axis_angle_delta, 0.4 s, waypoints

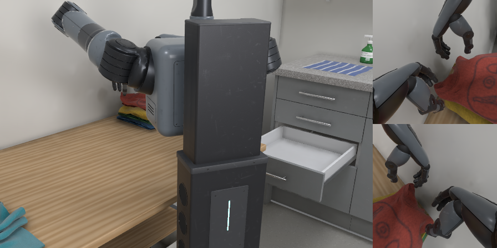R 769 -29 931, 4 5 -100, 67 74 6, 46, tips 17 15 123, 26 78 125, 6 78 125, -15 78 121. L 712 88 922, 5 -1 -100, -100 6 -5, 46, tips 17 -15 123, 26 -78 124, 6 -78 125, -15 -78 121. Base. Camera -982 421 1394, 88 -33 -34, -34 -94 2

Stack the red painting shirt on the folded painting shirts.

right position: -0.5 -0.5 2.0; rotation: 0.23 0.89 -0.39 0.1; gripper: 4.7; thumb: 0.0 0.0 0.0; index: 0.0 0.0 0.0; middle: 0.0 0.0 0.0; ring: 0.0 0.0 -0.1
left position: -0.7 0.1 2.2; rotation: 0.56 0.45 -0.70 0.7; gripper: 4.7; thumb: 0.0 0.1 0.0; index: 0.0 -0.1 0.0; middle: 0.0 0.0 -0.1; ring: 0.0 0.0 0.0
base: 0.0 0.0 -0.1
